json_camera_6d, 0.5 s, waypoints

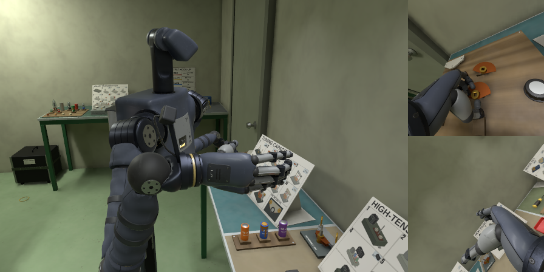R 110 30 547, 62 -21 76, 79 21 -58, 96, tips 15 -12 123, 21 106 124, 4 106 125, -13 107 122, -28 104 102. L 181 175 1709, 11 97 23, -87 20 -44, 17, tips 17 -25 106, 17 -69 108, 6 -44 74, -10 -40 66, -21 -38 59. Base. Camera 711, 0 -95 -32
{"right": {"position": [0.110, 0.030, 0.547], "rotation": [0.032, -0.955, -0.296, 0.787, 0.207, -0.582], "gripper": 0.096, "thumb": [0.015, -0.012, 0.123], "index": [0.021, 0.106, 0.124], "middle": [0.004, 0.106, 0.125], "ring": [-0.013, 0.107, 0.122], "little": [-0.028, 0.104, 0.102]}, "left": {"position": [0.181, 0.175, 1.709], "rotation": [0.475, 0.158, -0.866, -0.874, 0.203, -0.442], "gripper": 0.017, "thumb": [0.017, -0.025, 0.106], "index": [0.017, -0.069, 0.108], "middle": [0.006, -0.044, 0.074], "ring": [-0.010, -0.040, 0.066], "little": [-0.021, -0.038, 0.059]}, "base": [0.000, 0.000, 0.000]}

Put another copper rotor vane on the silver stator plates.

{"right": {"position": [0.110, 0.030, 0.547], "rotation": [0.032, -0.955, -0.296, 0.786, 0.207, -0.582], "gripper": 0.096, "thumb": [0.015, -0.012, 0.123], "index": [0.021, 0.106, 0.124], "middle": [0.004, 0.106, 0.125], "ring": [-0.013, 0.107, 0.122], "little": [-0.028, 0.104, 0.102]}, "left": {"position": [0.181, 0.176, 1.710], "rotation": [0.475, 0.159, -0.866, -0.874, 0.204, -0.442], "gripper": 0.009, "thumb": [0.018, -0.030, 0.106], "index": [0.018, -0.064, 0.108], "middle": [0.006, -0.044, 0.074], "ring": [-0.010, -0.040, 0.066], "little": [-0.021, -0.039, 0.059]}, "base": [0.000, 0.000, 0.000]}
